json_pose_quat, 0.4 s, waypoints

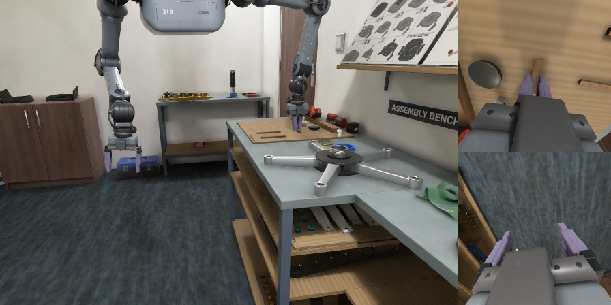R 172 -294 -11, 4 -11 -99, -21 -97 10, 94. L -6 537 22, 2 0 -100, -18 -98 -1, 16. Base. Camera 1268 -228 363, -91 29 -30, 31 95 -3
{"right": {"position": [0.172, -0.294, -0.011], "rotation": [0.054, 0.993, -0.103, 0.024], "gripper": 0.094}, "left": {"position": [-0.006, 0.537, 0.022], "rotation": [0.002, -0.996, 0.091, -0.008], "gripper": 0.016}, "base": [0.000, 0.000, 0.000]}

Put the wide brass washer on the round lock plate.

{"right": {"position": [0.172, -0.295, -0.010]}, "left": {"position": [-0.055, 0.526, 0.022], "rotation": [0.001, -0.996, 0.087, -0.001], "gripper": 0.000}}
